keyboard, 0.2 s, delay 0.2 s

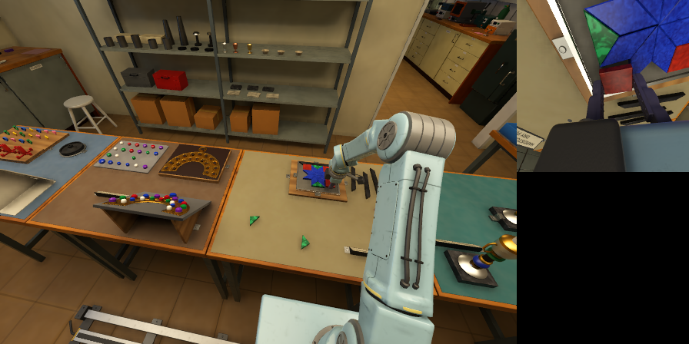R 314 654 574, 2 99 14, 17 -14 98, 38. Base. Camera 702, 0 71 71, 100 0 0

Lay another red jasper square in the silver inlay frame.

> a2 f3 w1 x10
